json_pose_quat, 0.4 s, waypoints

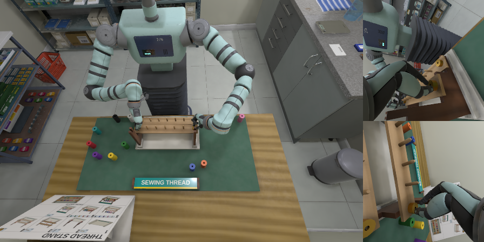R 448 -104 150, 21 -37 -90, 91 41 5, 4, tips 13 29 105, 13 53 106, 5 37 62. L 448 204 148, 14 -40 -90, 90 43 -5, 1, tips 16 -29 104, 13 -48 105, 5 -37 62. Base. Camera 830 178 913, -48 -5 -88, -1 100 -5
{"right": {"position": [0.448, -0.104, 0.150], "rotation": [0.195, 0.533, 0.817, -0.099], "gripper": 0.004, "thumb": [0.013, 0.029, 0.105], "index": [0.013, 0.053, 0.106], "middle": [0.005, 0.037, 0.062]}, "left": {"position": [0.448, 0.204, 0.148], "rotation": [0.169, 0.516, 0.828, -0.138], "gripper": 0.001, "thumb": [0.016, -0.029, 0.104], "index": [0.013, -0.048, 0.105], "middle": [0.005, -0.037, 0.062]}, "base": [0.000, 0.000, 0.000]}

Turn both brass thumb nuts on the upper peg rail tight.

{"right": {"position": [0.446, -0.103, 0.151], "rotation": [0.197, 0.534, 0.817, -0.097], "gripper": 0.002, "thumb": [0.014, 0.030, 0.105], "index": [0.013, 0.049, 0.105], "middle": [0.005, 0.036, 0.061]}, "left": {"position": [0.446, 0.205, 0.150], "rotation": [0.170, 0.516, 0.828, -0.139], "gripper": 0.002, "thumb": [0.013, -0.029, 0.104], "index": [0.014, -0.049, 0.105]}, "base": [0.000, -0.001, 0.000]}
